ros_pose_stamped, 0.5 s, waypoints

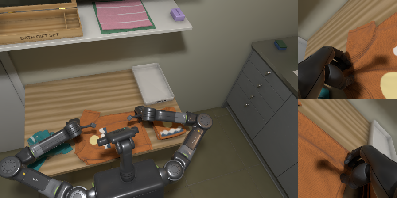R 527 -183 16, 2 0 -100, 100 0 2, 27, tips 15 28 124, 21 70 125, 4 70 125, -13 68 122, -27 70 109. L 529 183 15, 2 0 -100, -100 0 -2, 27, tips 15 -28 124, 21 -70 125, 4 -70 126, -13 -68 122, -28 -71 109. Base. Camera -260 124 1244, 58 -26 -77, -31 -95 9
right_pose: {position: {x: 0.5265, y: -0.1830, z: 0.0155}, orientation: {x: 0.708, y: 0.706, z: 0.008, w: 0.007}}
right_gripper: {position: 0.0267}
right_thumb: {thumb_x: 0.0153, thumb_y: 0.0283, thumb_z: 0.1236}
right_index: {index_x: 0.0209, index_y: 0.0701, index_z: 0.1251}
right_middle: {middle_x: 0.0040, middle_y: 0.0700, middle_z: 0.1249}
right_ring: {ring_x: -0.0126, ring_y: 0.0683, ring_z: 0.1217}
right_little: {little_x: -0.0273, little_y: 0.0704, little_z: 0.1093}
left_pose: {position: {x: 0.5287, y: 0.1833, z: 0.0153}, orientation: {x: -0.706, y: 0.708, z: -0.009, w: 0.007}}
left_gripper: {position: 0.0269}
left_thumb: {thumb_x: 0.0151, thumb_y: -0.0279, thumb_z: 0.1237}
left_index: {index_x: 0.0209, index_y: -0.0696, index_z: 0.1249}
left_middle: {middle_x: 0.0040, middle_y: -0.0701, middle_z: 0.1255}
left_ring: {ring_x: -0.0127, ring_y: -0.0683, ring_z: 0.1216}
left_little: {little_x: -0.0276, little_y: -0.0705, little_z: 0.1092}
base: {forward: 0.0000, left: 0.0000, turn_left: 0.000}

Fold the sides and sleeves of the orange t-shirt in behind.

right_pose: {position: {x: 0.5260, y: -0.1830, z: 0.0114}, orientation: {x: 0.708, y: 0.706, z: 0.006, w: 0.007}}
right_gripper: {position: 0.0000}
right_thumb: {thumb_x: 0.0175, thumb_y: 0.0523, thumb_z: 0.1159}
right_index: {index_x: 0.0204, index_y: 0.0553, index_z: 0.1218}
right_middle: {middle_x: 0.0040, middle_y: 0.0612, middle_z: 0.1231}
right_ring: {ring_x: -0.0126, ring_y: 0.0633, ring_z: 0.1216}
right_little: {little_x: -0.0273, little_y: 0.0655, little_z: 0.1093}
left_pose: {position: {x: 0.5291, y: 0.1839, z: 0.0110}, orientation: {x: -0.706, y: 0.708, z: -0.007, w: 0.007}}
left_gripper: {position: 0.0000}
left_thumb: {thumb_x: 0.0178, thumb_y: -0.0539, thumb_z: 0.1148}
left_index: {index_x: 0.0205, index_y: -0.0547, index_z: 0.1215}
left_middle: {middle_x: 0.0040, middle_y: -0.0616, middle_z: 0.1229}
left_ring: {ring_x: -0.0126, ring_y: -0.0633, ring_z: 0.1215}
left_little: {little_x: -0.0275, little_y: -0.0663, little_z: 0.1092}
